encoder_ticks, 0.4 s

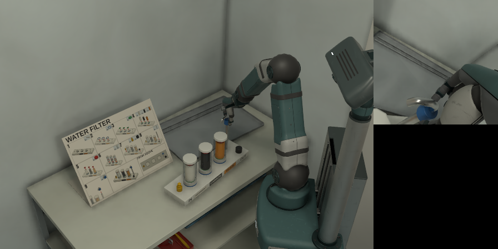R joints 63 16 123 2 1, 301 -446 197, 2 -1 -100, 43 -90 2, 22, tips 15 21 124, 16 72 126, 6 44 71. Torso joints 691. Base. Camera 204 1141 1378, 14 -78 -61, -99 -16 -1
2770,2234,3453,2071,2063,22,15,21,124,16,72,126,6,44,71,691,0,0,2048

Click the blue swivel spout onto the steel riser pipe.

2769,2230,3451,2077,2064,22,16,20,124,16,72,126,6,44,74,691,0,0,2048
